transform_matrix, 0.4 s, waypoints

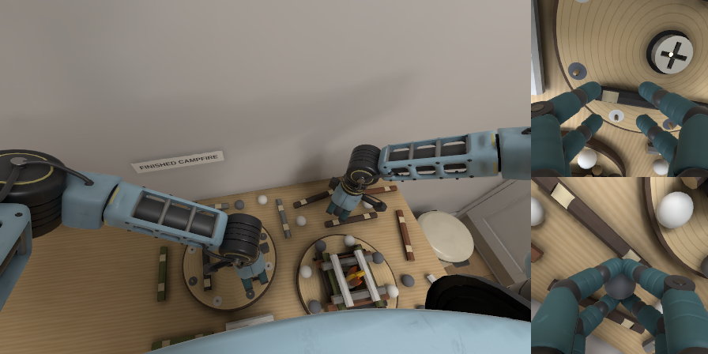R 381 -282 822, 0 0 -100, -70 72 0, 0, tips 20 -3 130, 19 7 131, -19 8 132, -19 -7 131. L 272 -6 833, 1 -2 -100, 99 17 0, 34, tips 19 25 131, 19 -25 131, -19 -25 131, -19 25 131. Base. Camera 123 -15 1462, 54 -10 -84, -19 -98 0
right matrix: -0.718 -0.696 0.002 0.381 -0.696 0.718 -0.002 -0.282 0.000 -0.003 -1.000 0.822; gripper: 0.000; thumb: 0.020 -0.003 0.130; index: 0.019 0.007 0.131; middle: -0.019 0.008 0.132; ring: -0.019 -0.007 0.131
left matrix: -0.170 0.985 0.007 0.272 0.985 0.170 -0.023 -0.006 -0.024 0.003 -1.000 0.833; gripper: 0.034; thumb: 0.019 0.025 0.131; index: 0.019 -0.025 0.131; middle: -0.019 -0.025 0.131; ring: -0.019 0.025 0.131
base: 0.000 0.000 0.000

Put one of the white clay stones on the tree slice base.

right matrix: -0.396 -0.918 0.000 0.371 -0.918 0.396 0.004 -0.169 -0.004 0.002 -1.000 0.824; thumb: 0.018 0.004 0.127; index: 0.019 -0.005 0.126; middle: -0.019 -0.004 0.126; ring: -0.019 0.005 0.126
left matrix: 0.355 0.935 0.001 0.169 0.935 -0.355 -0.005 -0.046 -0.004 0.003 -1.000 0.829; gripper: 0.035
